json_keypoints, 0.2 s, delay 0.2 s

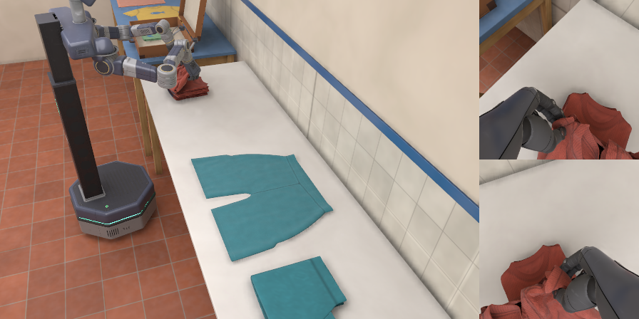R 561 -86 141, 0 69 -72, 54 -61 -58, 2, tips 13 42 122, 21 58 125, 4 60 125, -13 55 122, -28 56 109. L 564 51 142, -1 -68 -73, -55 -61 57, 2, tips 13 -41 123, 22 -57 125, 5 -59 126, -12 -52 122, -27 -54 109. Base. Camera -266 -2126 1226, 39 69 -62, 88 -48 1
{"right": {"points": [560.8, -169.2, 228.3, 555.0, -79.8, 147.7, 566.9, -93.1, 135.1], "thumb": [13.0, 42.5, 121.8], "index": [21.4, 58.5, 125.0], "middle": [4.3, 60.3, 125.3], "ring": [-12.8, 55.0, 122.2], "little": [-28.0, 56.0, 109.1]}, "left": {"points": [564.6, 132.6, 229.6, 557.7, 44.0, 148.2, 569.8, 57.2, 135.8], "thumb": [13.0, -41.2, 122.6], "index": [21.8, -57.3, 125.2], "middle": [4.6, -58.7, 125.7], "ring": [-12.1, -52.3, 121.7], "little": [-27.2, -54.1, 109.3]}, "base": [0.0, 0.0, 0.000]}

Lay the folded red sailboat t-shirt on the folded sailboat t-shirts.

{"right": {"points": [571.5, -168.5, 216.3, 567.3, -80.4, 134.4, 576.1, -93.6, 122.2], "thumb": [17.3, 55.8, 116.5], "index": [20.4, 48.0, 121.1], "middle": [4.2, 54.8, 122.9], "ring": [-12.8, 54.0, 121.2]}, "left": {"points": [576.5, 132.8, 217.3, 571.9, 44.9, 135.1, 580.7, 58.1, 122.9], "thumb": [17.6, -57.0, 116.4], "index": [20.6, -46.4, 121.5], "middle": [4.7, -51.7, 122.4], "ring": [-12.0, -52.6, 121.5], "little": [-27.1, -54.0, 109.3]}}
